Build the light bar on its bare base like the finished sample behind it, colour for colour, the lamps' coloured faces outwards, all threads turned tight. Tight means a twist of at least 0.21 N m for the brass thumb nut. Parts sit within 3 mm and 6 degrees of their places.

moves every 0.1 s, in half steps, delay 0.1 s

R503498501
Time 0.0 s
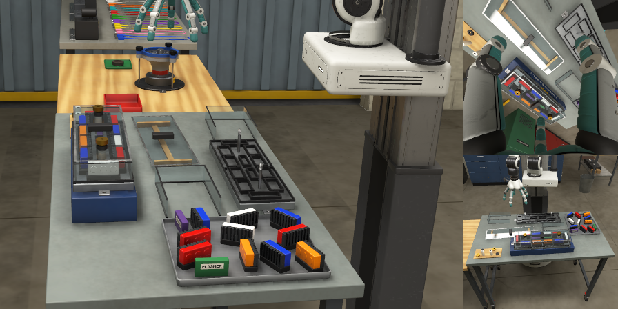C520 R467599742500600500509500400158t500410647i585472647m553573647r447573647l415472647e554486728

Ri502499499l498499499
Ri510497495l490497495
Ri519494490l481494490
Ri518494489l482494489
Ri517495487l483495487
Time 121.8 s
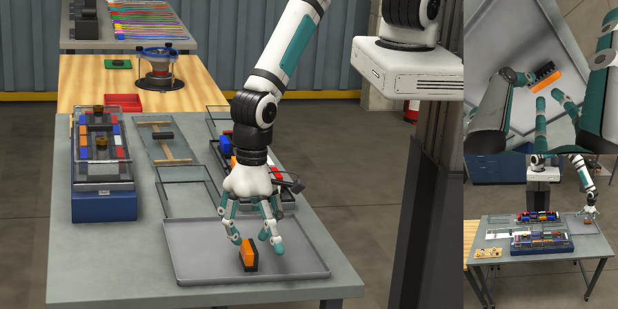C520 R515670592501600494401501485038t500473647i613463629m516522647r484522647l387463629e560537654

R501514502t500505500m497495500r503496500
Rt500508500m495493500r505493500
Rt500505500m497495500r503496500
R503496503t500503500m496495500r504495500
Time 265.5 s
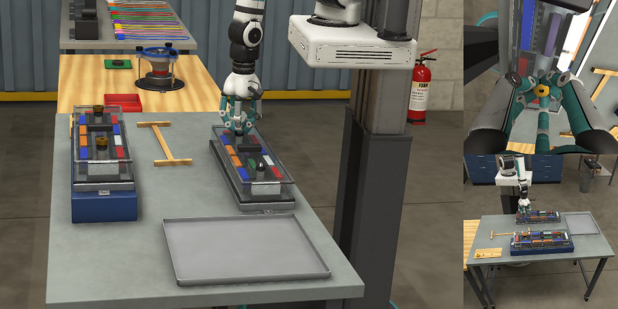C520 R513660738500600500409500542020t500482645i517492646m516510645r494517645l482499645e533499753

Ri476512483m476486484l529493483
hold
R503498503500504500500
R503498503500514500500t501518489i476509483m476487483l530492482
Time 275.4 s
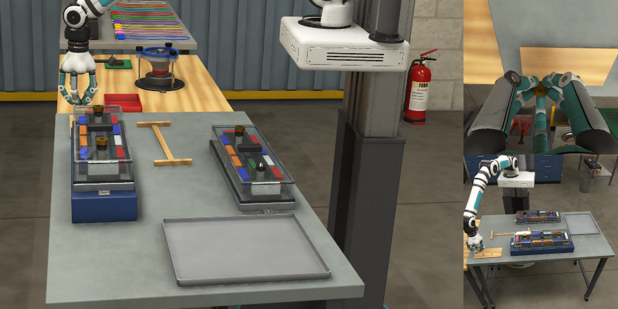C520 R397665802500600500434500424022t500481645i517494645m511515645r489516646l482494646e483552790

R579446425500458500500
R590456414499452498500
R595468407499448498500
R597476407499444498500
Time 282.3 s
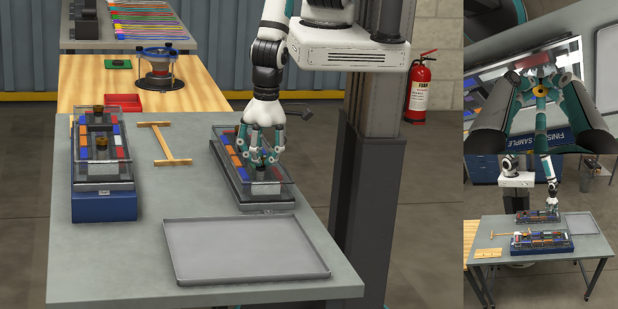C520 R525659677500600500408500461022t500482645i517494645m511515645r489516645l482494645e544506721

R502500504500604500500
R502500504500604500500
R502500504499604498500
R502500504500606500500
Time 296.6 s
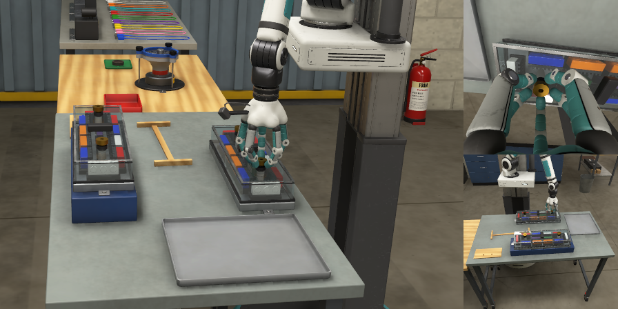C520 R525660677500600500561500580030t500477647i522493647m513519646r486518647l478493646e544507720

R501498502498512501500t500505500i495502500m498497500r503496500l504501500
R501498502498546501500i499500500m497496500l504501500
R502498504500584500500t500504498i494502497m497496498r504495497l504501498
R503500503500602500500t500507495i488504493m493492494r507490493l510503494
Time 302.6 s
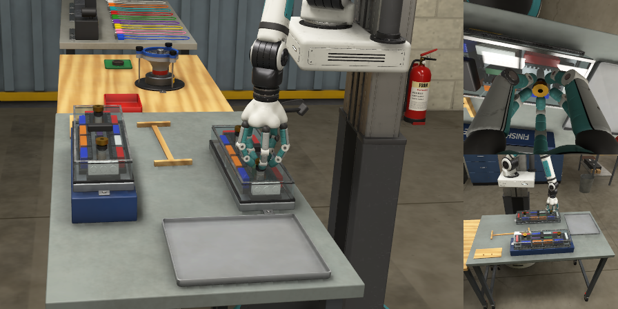C520 R525660677500600500454500411033t500476647i524492647m514520647r485520647l477492646e544507720

R502498504500394500500
R501498502500394500500
R501500502500392500500
R501500502500392500500
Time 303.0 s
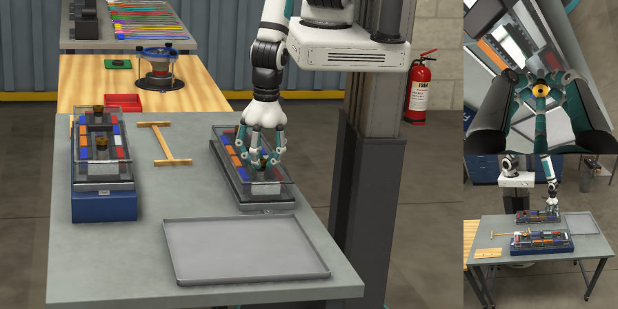C520 R525660677500600500531500405033t500476647i524492647m514520647r485520647l477492646e544507720

R501498502500394500500
R501498502500394500500
R501498502500392500500
R501498502500392500500
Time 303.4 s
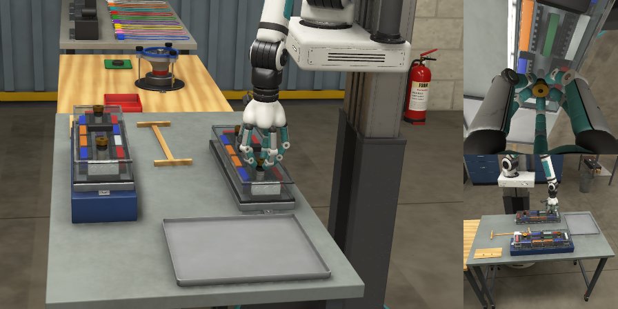C520 R525660677500600500590500456033t500476647i524492647m514520647r485520647l477492646e544507720

R501498502498392501500
R501498502498392501500
R502498504500392500500
R501498502500394500500
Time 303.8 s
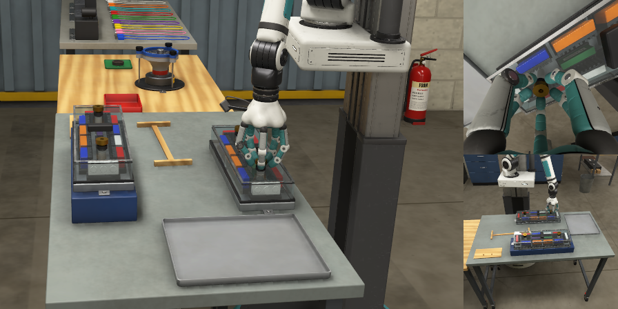C520 R525660677500600500594500535033t500476647i524492647m514520647r485520647l477492646e544507720

R501498502500400500500
R501498502500436500500
hold
hold
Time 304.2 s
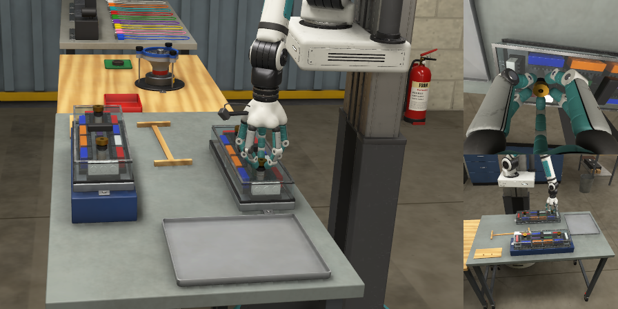C520 R525660677500600500559499581033t500476647i524492647m514520647r485520647l477492646e544507720

hold
R501498502498502501500t500504500i496501500m498497500r503496500l503501501
R501498502498504501500t500505500i494502500m497496500r503495500l504501501
R502498504500506500500t500505500m497496500r504495500l505502500
R502498504500514500500t500502499i497501499m499498499r502497499l503501499
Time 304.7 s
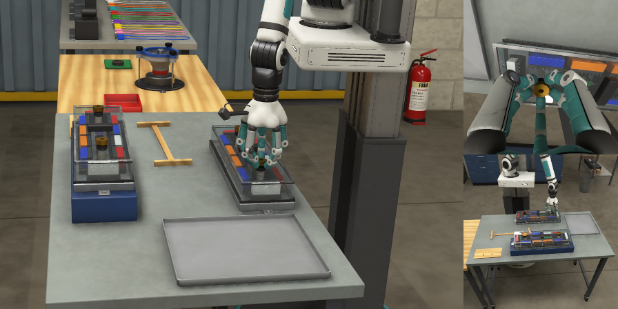C520 R525660677500600500560500580027t500479647i521493647m513518647r487518647l479493647e544507720

R501498502500548500500t500506496i492503495m495493495r505493495l508503495
R501500502500584500500t500511494i486505492m491488492r509487491l514504492
R501498502500602500500t500513493i484506490m490487491r510485490l515505491
R502496504500606500500l515504491
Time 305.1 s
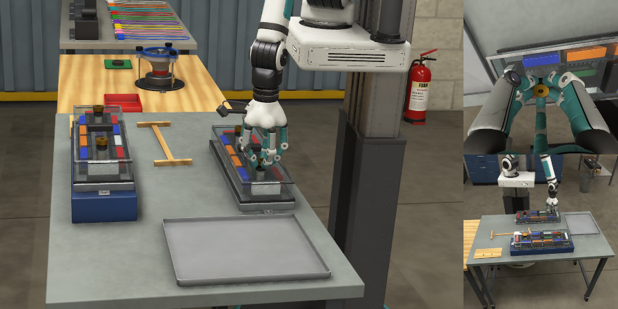C520 R525660677500600500584500555023t500480646i518494646m511515646r489516646l482494646e544507720

R502496504500606500500
R501496502500606500500r509485490
R503496501500606500500
R503496501500606500500
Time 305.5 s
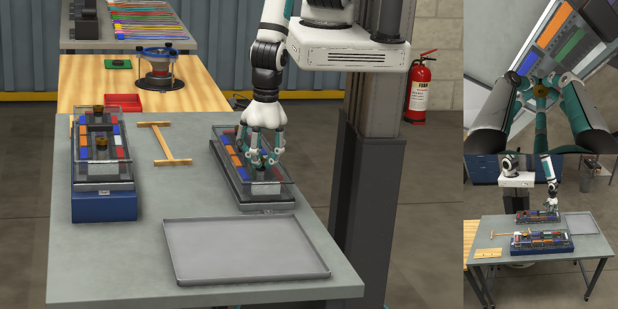C520 R525660677500600500598500479022t500481646i517494646m511515645r489516646l483495645e544507720

R502496504500606500500
R502496504500606500500
R502496504500606500500
R501496502500606500500
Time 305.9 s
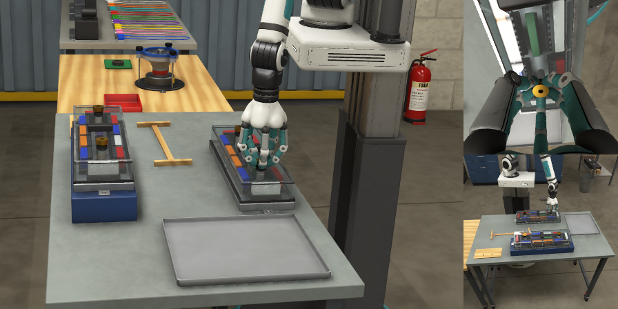C520 R525660677500600500554500416022t500481646i517494646m511515645r489515646l483494645e544507720

R503496501500608500500
R503496503500608500500
R502496504500606500500i486507491m492487492r508484490l515504492
R502496504498606501500
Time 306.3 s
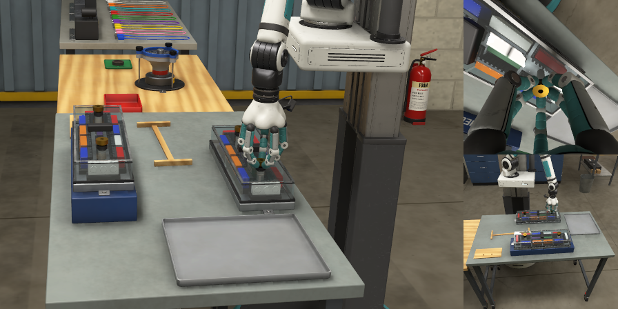C520 R525660677500600500477500403022t500481646i517494646m511515645r489515646l483494645e544507720

R503496501498606501500
R503496501499606498500
R501496502499606498500
R501496502500606500500
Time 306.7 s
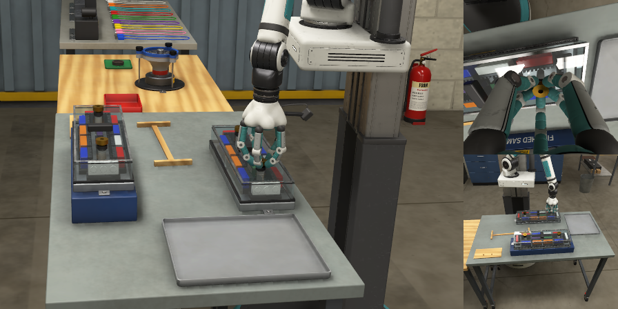C520 R525661677500600500415500448022t500481646i517494646m511515646r489515646l483494646e544507720

R503494503500606500500
R503494501500606500500
R501496502500606500500
R503494501498606501500i485505492l514504492
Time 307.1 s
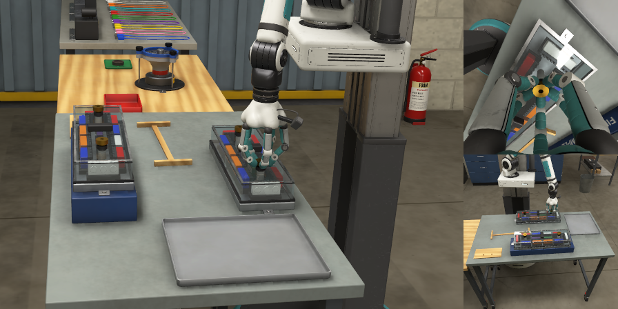C520 R525661677500600500403500524022t500481646i518495646m511515646r489515646l483494646e544507720

R503494501498608501500
R501496502500606500500
R501494502500606500500
R503494501500606500500
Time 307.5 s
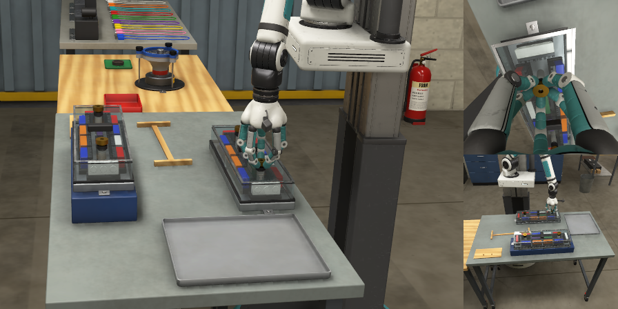C520 R525661677500600500449500586022t500481646i518494646m511515646r489515646l483494646e544507720

R503496501500606500500
R501494502500580500500
R501494502500536500500
hold
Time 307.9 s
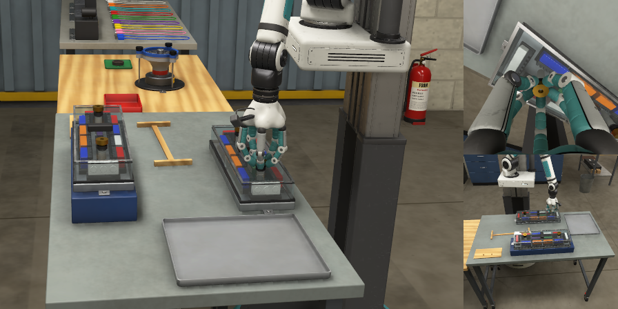C520 R525661677500600500518500598022t500481646i518494646m511515646r489515646l483494646e544507720

hold
Rt500513493m493486491r508484490
hold
R503492501
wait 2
R501492502498504501500t500509495i489504494m495490494r506488493l510503495
Rt500503499i497501499m498497499r502496499l503501499
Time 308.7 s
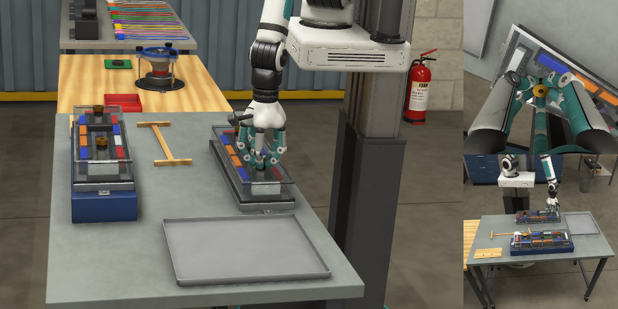C520 R525661677500600500522500598022t500481646i518494646m511515646r489515646l483494646e544507720

R503492501500506500500t500499500i501500500m500501500r499500500l500499500
R503492501500498500500l500500499
R501494502500460500500t500499499i500500499m500500499r499500499l499500499
R501496502500418500500i500500499m500500499r500500499
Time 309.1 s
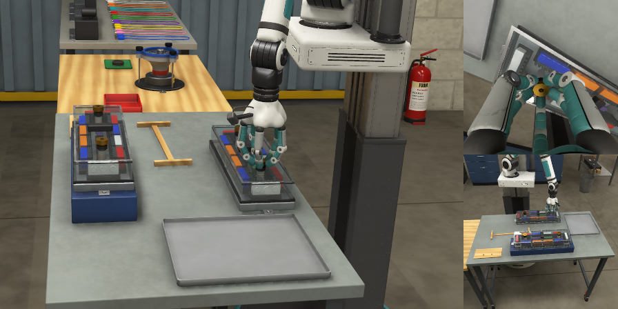C520 R525660677500600500523500597026t500479646i520493647m512517646r488517647l482494646e544507721

R501498502500398500500t500497500i502499499m502501499r499502499l497499500
R501500502500394500500t500498500i503499500l497499500
R502500504500394500500i502499500
R502498504500394500500r500501500l499500500
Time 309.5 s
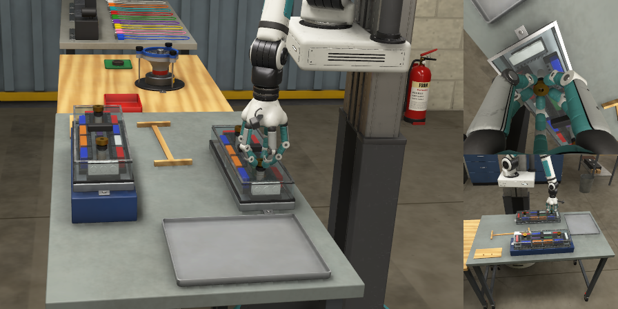C520 R525660677500600500456500590029t500477646i521493646m513518645r487518646l479493646e544507721

R502498504500394500500i501500500r499501500
R501498502500396500500t500499501m501501501r499501501l499500501
R501498502500396500500r499501501
R501498502498394501500m501501501l499500501
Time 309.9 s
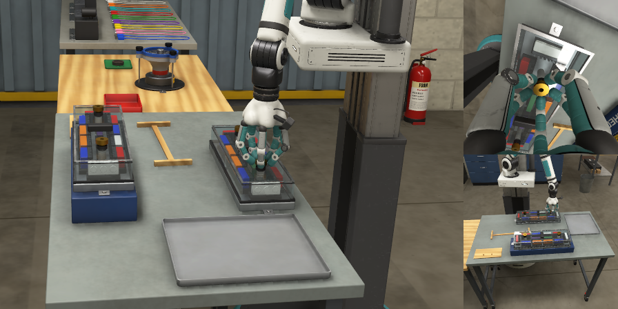C520 R525660677500600500405500533031t500476646i523493646m514519646r486519646l478493646e544507721

R501498502498394501500t500499500r500501500l499500500
R501498502500394500500
R501498502500394500500m500501500
R501498502500394500500
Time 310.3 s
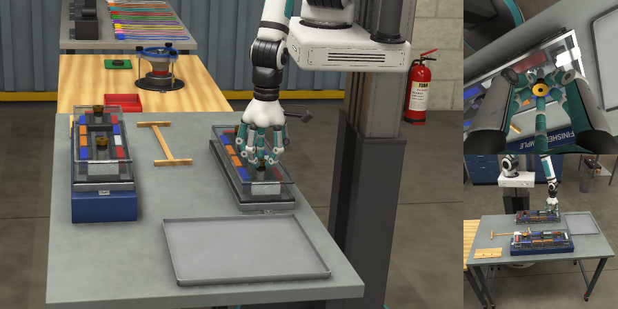C520 R525660677500600500415500447033t500475647i523493646m514519646r486520647l477492646e544506721

R502498504500396500500
R501498502501396502500
R501498502501394502500
R501498502500394500500
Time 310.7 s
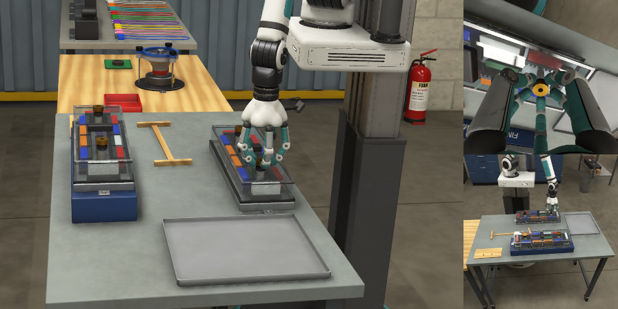C520 R525660677500600500468500405034t500475647i523493646m514520646r486520647l476492646e544506721

R501498502500394500500
R501498502500394500500
R501498502500394500500
R501498502500394500500
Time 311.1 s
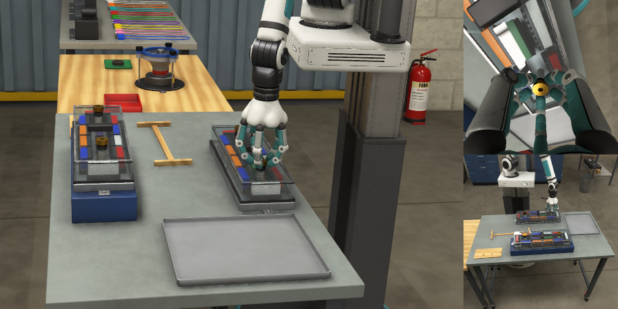C520 R525660677500600500554500416034t500475647i523493646m514520646r486520647l476492646e544506721

R501498502500394500500
R501498502500396500500
R502498504500396500500
R502498504498394501500
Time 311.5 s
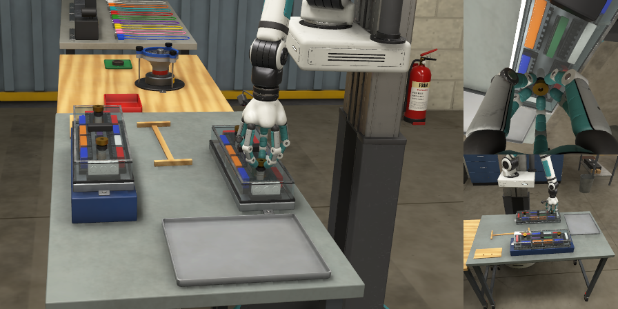C520 R525660677500600500595500469034t500475647i523493646m514520646r486520647l476492646e544507721

R501498502498422501500
R501498502500464500500
hold
hold
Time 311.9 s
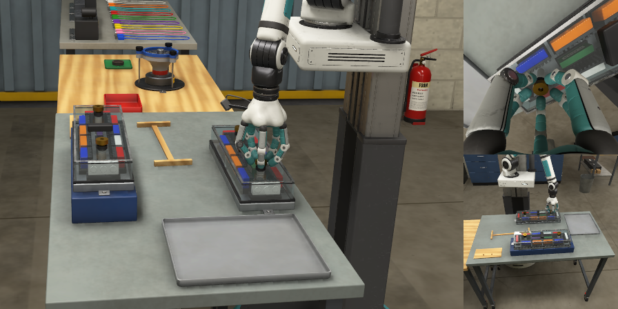C520 R525660677500600500597500523034t500475647i523493646m514520646r486520647l476492646e544506721

hold
hold
R501500502
R501502502
R501502502
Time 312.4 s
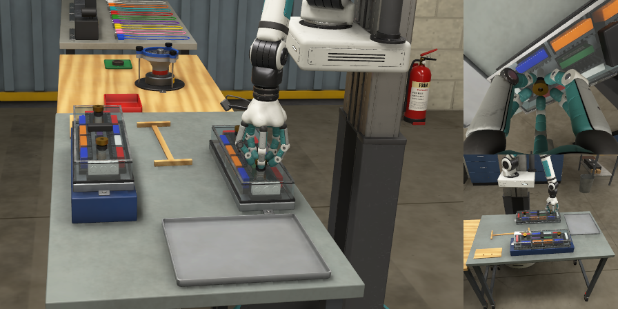C520 R525660677500600500597500524034t500475647i523493646m514520646r486520647l476492646e544507720

hold
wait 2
R501498502500502500500t500504500i497501500m498497500r502497500l503501500
R501498502500504500500t500507500i494502500m496494500r504494500l507502500
R501498502500506500500t500505500m495492500r503496500
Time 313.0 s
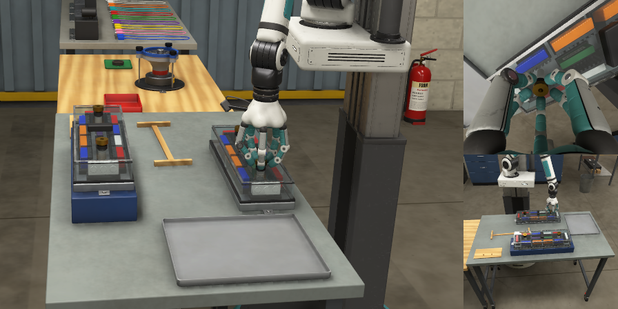C520 R525660677500600500597500523033t500476647i522493646m514520646r486520647l477492646e544507720

R501498502500506500500t500505500i498500500m497496500r503495500
R501498502500506500500t500501499i499500499m499499499r501499499l502501499
R501500502498512501500t500508496i488504494m493491494r507490494l512504494
R501500502498546501500t500516491i478507487m487482486r513482487l522506487
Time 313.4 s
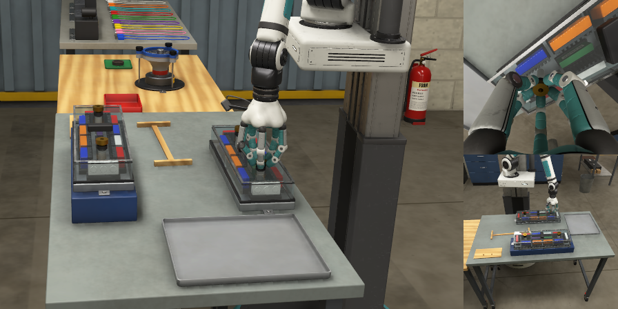C520 R525660677500600500598499519024t500480647i520493647m512516647r489516647l481494647e544507720

R501498502500582500500t500515492i479507488r512483488
R501498502500600500500m486483487l521505487
R501496502500602500500t500516490i477507486m485482485r513482486l523505485
R502496504500604500500t500518489i475508484m483480483r514480484l526505483
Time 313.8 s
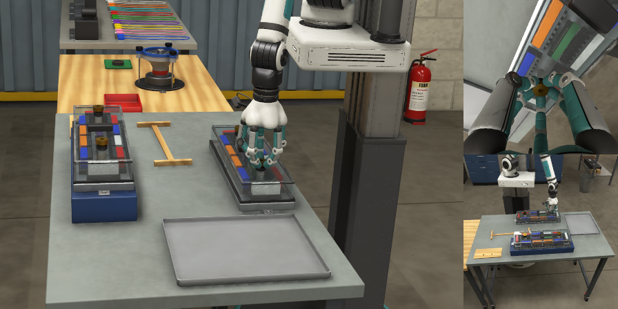C520 R525660677500600500591500459020t500482646i518494646m511514646r490514646l482495646e544507720

R502496504500604500500t500519488i474508482m483479482r515479482l527506482
R502496504500604500500
R502496504500604500500i474507483r516479483l527505482
R502496504499604498500
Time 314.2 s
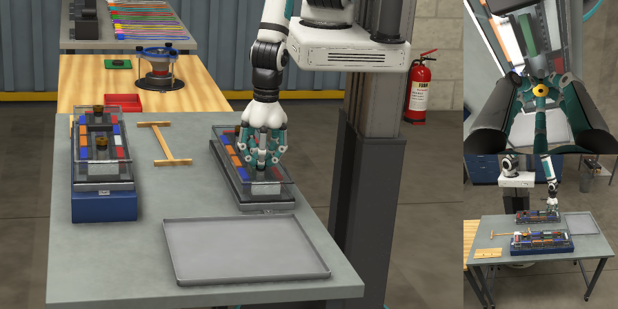C520 R525660677500600500545500411020t500482646i518495646m511514646r489514646l482495646e544507720

R503496503499604498500
R503496503500604500500
R503496501500602500500
R503496501500604500500
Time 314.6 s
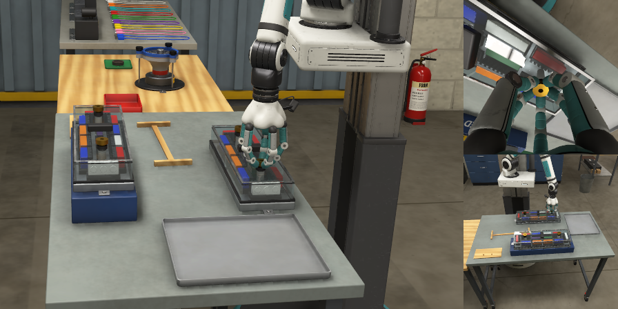C520 R525660677500600500470500405020t500482646i518495646m511514646r490514646l482495646e544507720

R503496501500604500500
R503496501500604500500m481480482l528502482
R503496501498586501500
R503496501498560501500i475511483m478482482r511477483l528499482
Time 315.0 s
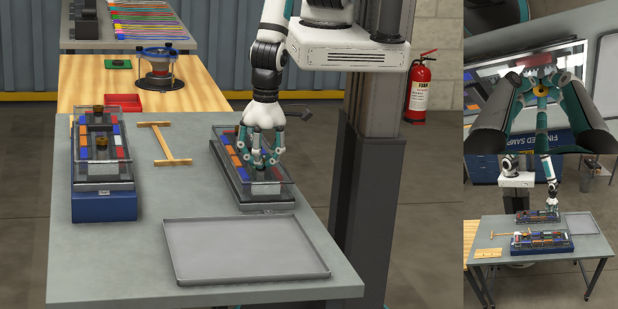C520 R525660677500600501412500452020t500482646i517492646m514512646r493516646l482497646e544507720

R502496499498542501500i476513483m475484482r509476484
R502496499500538500500i477514483m474485482r507474484l525501484
R501498502500500500500
Ri477515483m473485481r506473483
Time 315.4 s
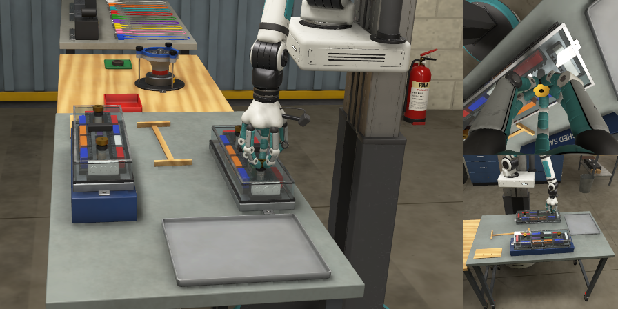C520 R525661677500600501401500487021t500482646i516491645m516512646r495517646l484495645e544507720

hold
hold
Rt501518489i478515483m473485481r507473483l525504484
hold
R501498502500510500500
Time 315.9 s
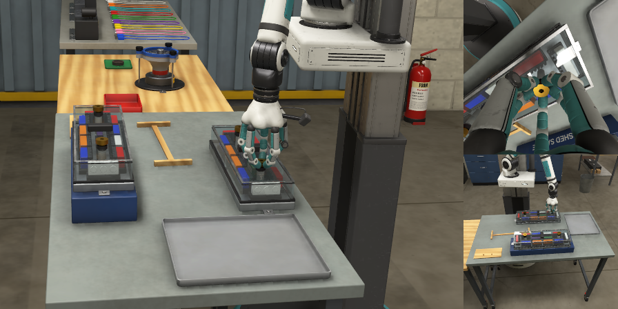C520 R525661677500600500402500479021t500482646i517492646m515512646r493517646l484493645e544507720

R501498502500524500500t501518489i478515483m472485481r506472482l525504483
R501496502500532500500t501518489i478516484
R501496502500534500500t501518489i479516484m471486481r505471482
R501496502498528501500t502518489
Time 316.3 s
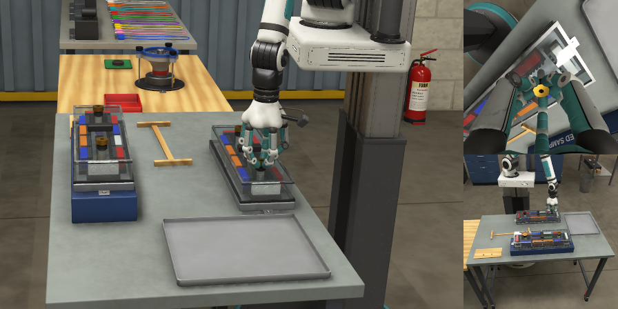C520 R525660677500600501400500494021t500482646i516492645m515512646r493517646l484494645e544507720

Rt502518489i480517484l526503483
Rt502518489m471487480r504470482l527502482
Rt502518489i481517485m471487480
Rt502517490i481515486m472485481r505470482l526503484
Rt501509495i491506494m487491492r505486492l514501493
Rt500499500i500499500m501500500r501500500l501500500
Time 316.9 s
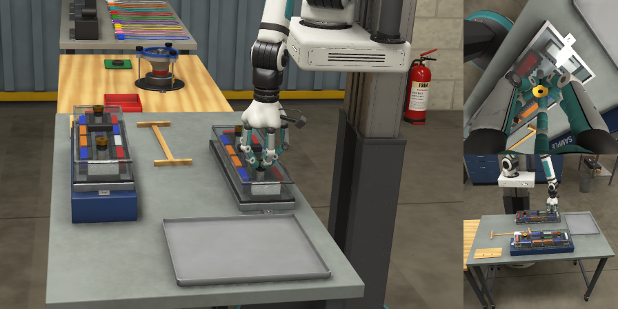C520 R525660677500600500400500503021t500482646i515494645m513513646r492517646l482494646e544507720

R500496504i501500500r500501500l501500500
R500496504i501501500m500501500r499500500l500499500
Rt500500499i500501499m499501499l500499499
Rt500499499i501501499m499502499r498500499l499499499
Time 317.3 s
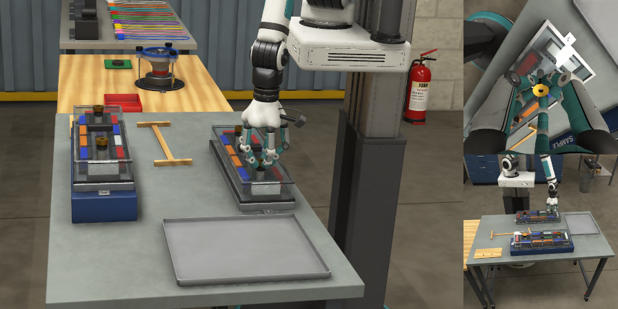C520 R525660677500600500400500504026t500479646i518491646m516514647r492519646l481494647e544507720

Rt500495499i505500499m501506499r495504499l495498499
Rt500493500i508500500m501508500r493505500l493498500
R501488502t500495501r494503501
R501474502i504500501m500503501l497499501
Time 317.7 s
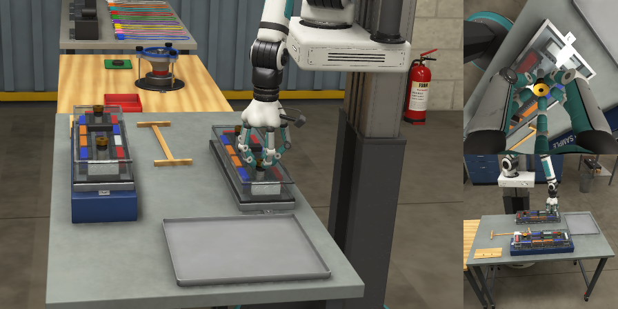C520 R525660677500600500400500504036t500474646i524492645m516520646r487522646l476492646e544507721

R503452501t500496501i505499501m502504501r496502501l496498501
R503434503t500493500i507498501m504506500r495505500l493498500
R502418504t500490500i509497501m505508500r493508500l490497500
R501408502t500491500i509497500m505508500r494508500l490497500
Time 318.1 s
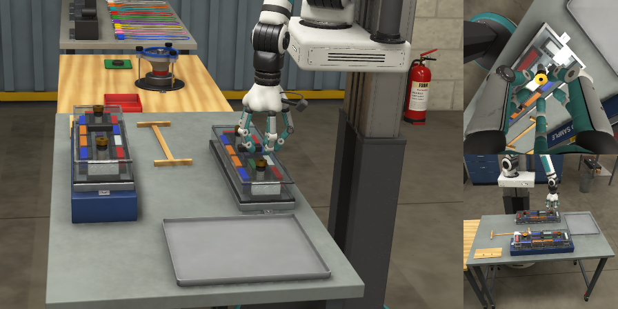C520 R525649677500600500400500504048t500468647i530490646m519525646r482525647l470490646e547501726

R501412502
R501426502
R501444502
R501462502
